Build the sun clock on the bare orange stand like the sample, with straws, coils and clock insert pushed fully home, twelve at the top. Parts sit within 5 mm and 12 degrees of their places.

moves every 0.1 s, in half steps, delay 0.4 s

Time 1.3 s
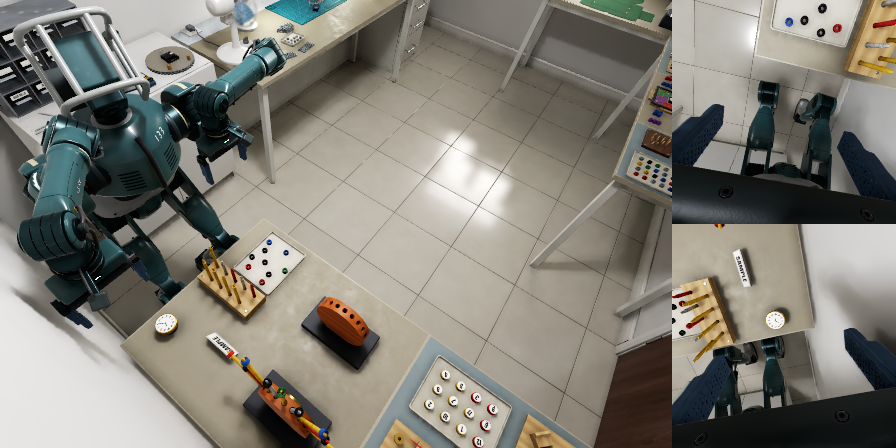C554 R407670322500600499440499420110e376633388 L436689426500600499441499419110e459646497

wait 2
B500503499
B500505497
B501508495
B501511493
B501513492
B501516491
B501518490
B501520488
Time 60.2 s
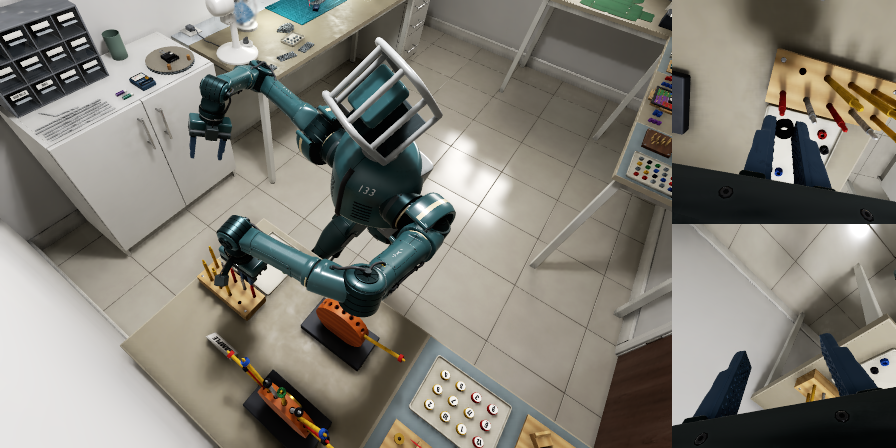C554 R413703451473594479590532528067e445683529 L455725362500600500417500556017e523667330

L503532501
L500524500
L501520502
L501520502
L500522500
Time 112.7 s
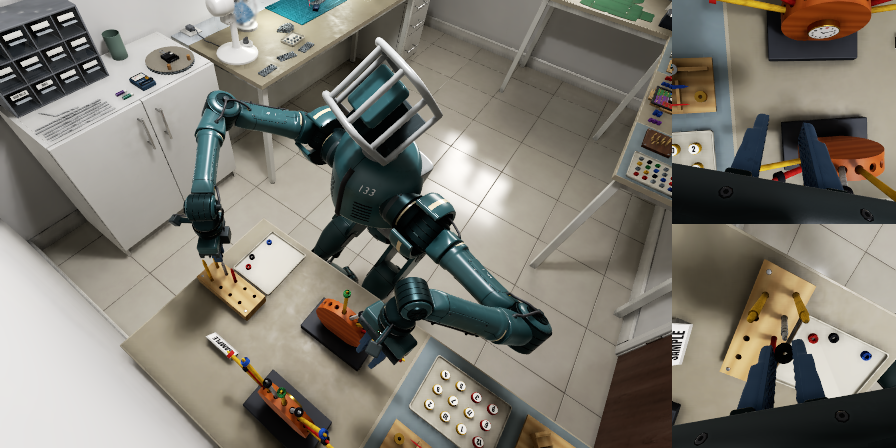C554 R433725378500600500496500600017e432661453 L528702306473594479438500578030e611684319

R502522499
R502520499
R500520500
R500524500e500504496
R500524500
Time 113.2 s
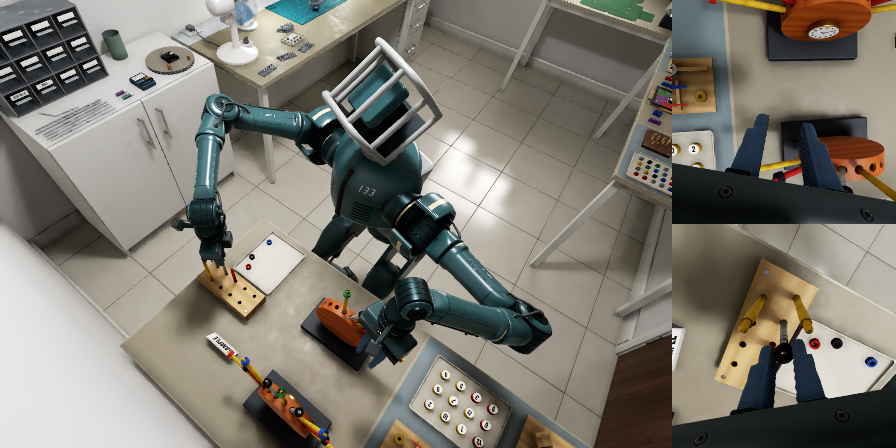C554 R433732379500600500496500600017e431664453 L528702306473594479438500578030e611684319

R500516500
R498510501
hold
hold
R501510502
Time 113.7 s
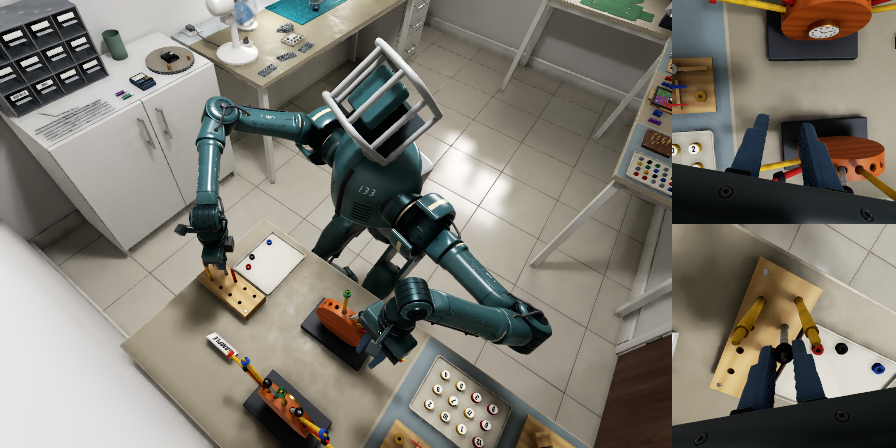C554 R434736378500600500496500600017e431665452 L528702306473594479438500578030e611684319

R501506502
R501482502
R500450500
R502416499
R512406504500498500500
R542424510497490499500e513462518
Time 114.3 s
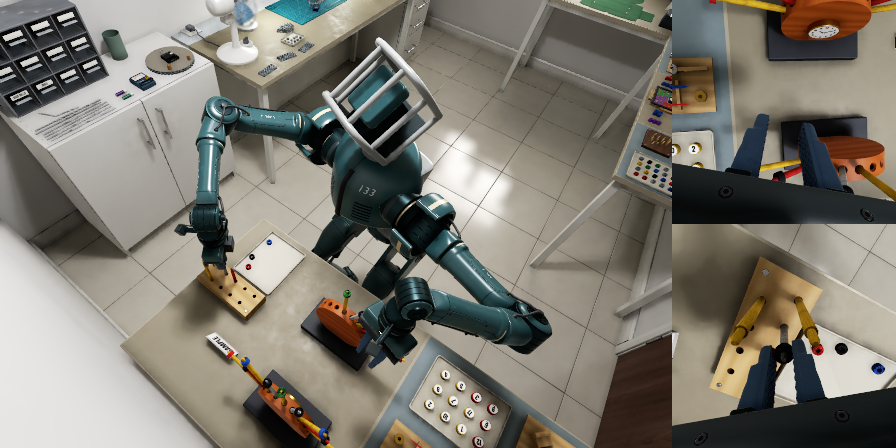C554 R434733379500600500496500600017e431664453 L528702306473594479438500578030e611684319

R573446517495482498500e512464525
R593464520494478496500e509472524
R600472515493476494500e508478516
R601474500492472495500
R597470480492470495500
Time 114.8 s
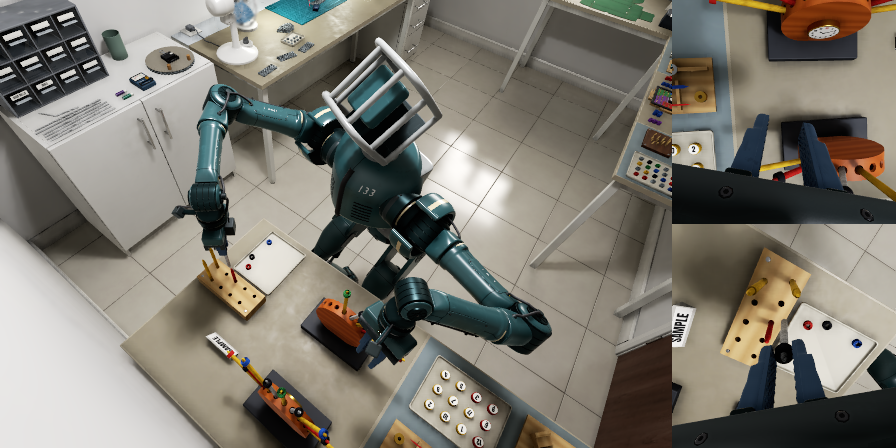C554 R444714381501600497487503599017e434655457 L528702306473594479438500578030e611684319

R590468455491468493500
R581466437489466494500
R568468427489466494500e531496435
R564468420489466494500e536498431
R564466420489466494500
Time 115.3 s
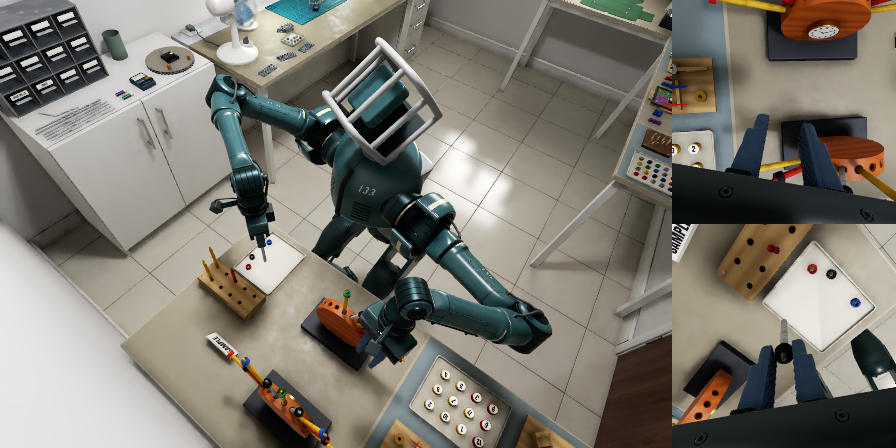C554 R468707378507599491464511593017e437651454 L528702306473594479438500578030e611684319

R569466424489466494500
R577466432487466494500
R583466443487466494500
R581470454490470495500
R572482464492474495500e541500461
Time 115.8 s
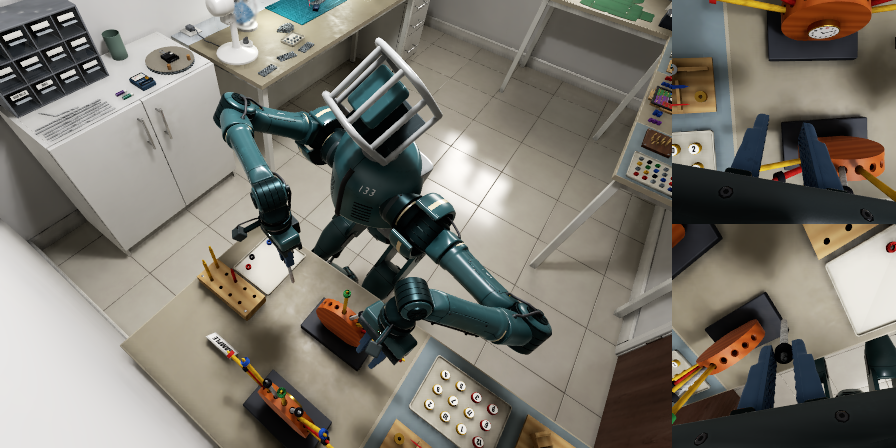C554 R486698358517598485438522576017e447651435 L528702306473594479438500578030e611684319

R550502474494484496500
R528520485496492500500
R512520493
hold
hold
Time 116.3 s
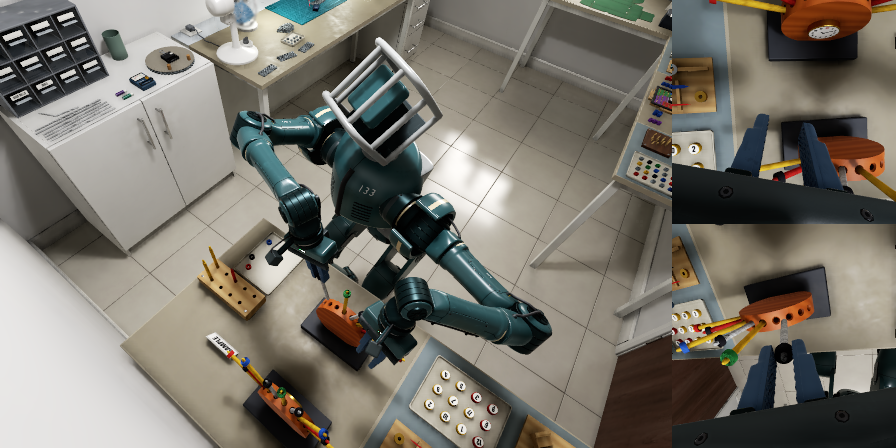C554 R506692347525595482423530556017e458652423 L528702306473594479438500578030e611684319

hold
R503508503
R506516504
R507520502
R506518498
R505520496
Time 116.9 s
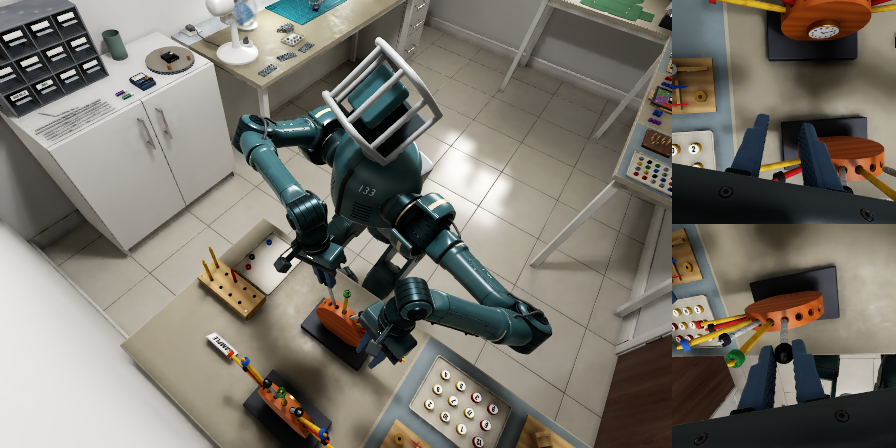C554 R507695346525595482422531555017e458653422 L528702306473594479438500578030e611684319

R507524495
R507526495
R507528495
R507524495
R507518495
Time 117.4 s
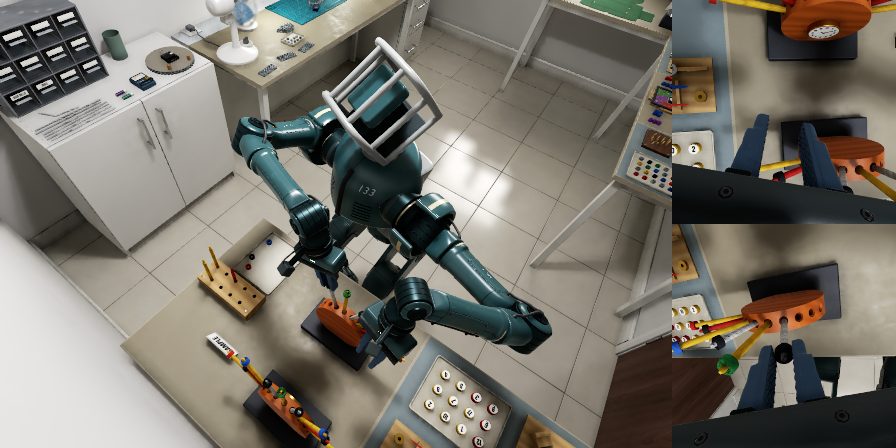C554 R509700346525595482422531555017e458655421 L528702306473594479438500578030e611684319

R503512497
R501508497
hold
R500508500502500499500
hold
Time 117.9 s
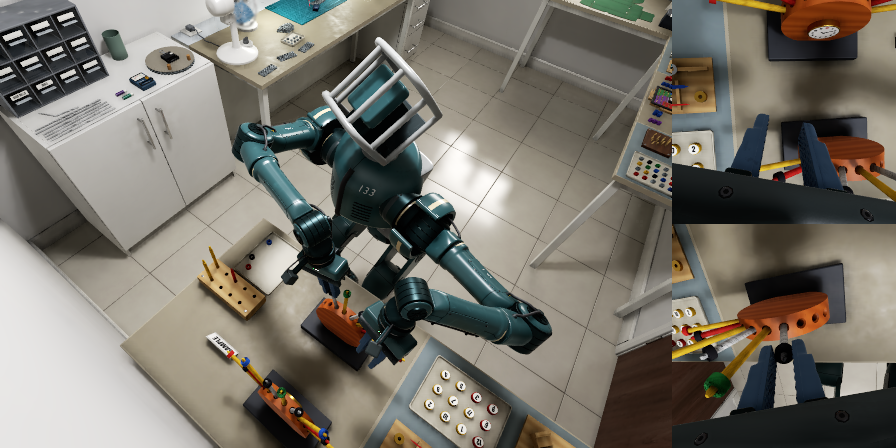C554 R511706345525595482422531555017e458657419 L528702306473594479438500578030e611684319

hold
R502506499500500500513
hold
R500504500
R498494501
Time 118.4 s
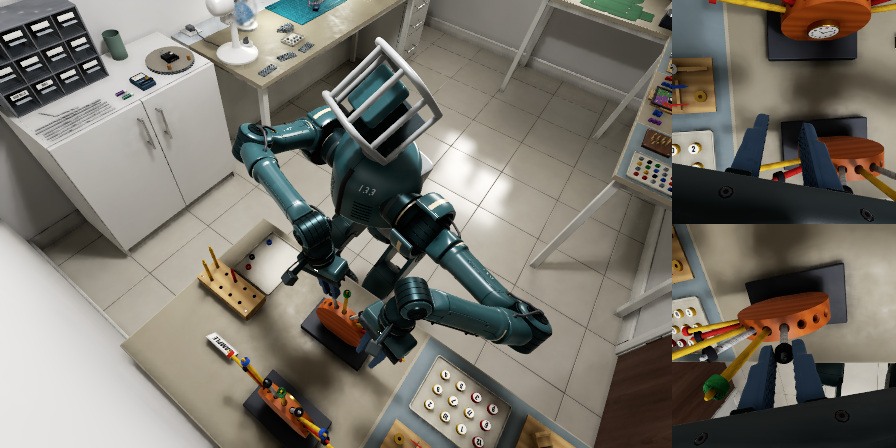C554 R511706345525595482423531555017e458658419 L528702306473594479438500578030e611684319

R495482504
R490468508
R481450518503504501500
R472440532503510501500
R461458549505522502500e477462552
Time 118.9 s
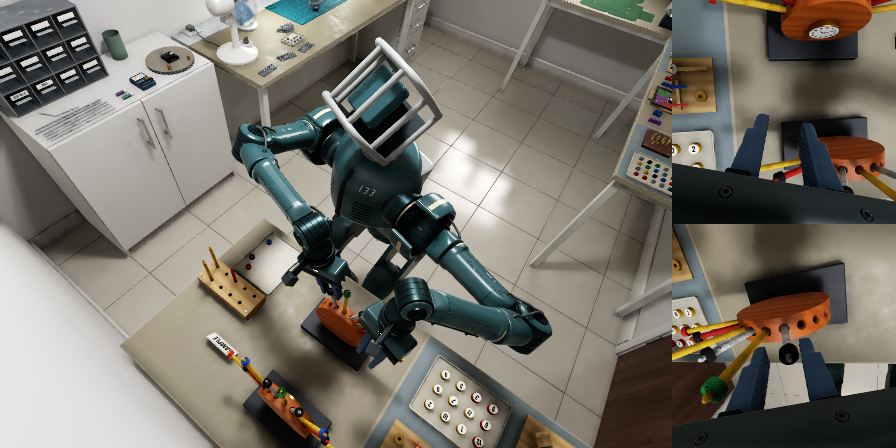C554 R510705345525595482423531555030e458657420 L528702306473594479438500578030e611684319

R453484563508532503497
R452506570510536503500
R452522570511536502500
R452536570512536504500
R450548571510536505500e470492561
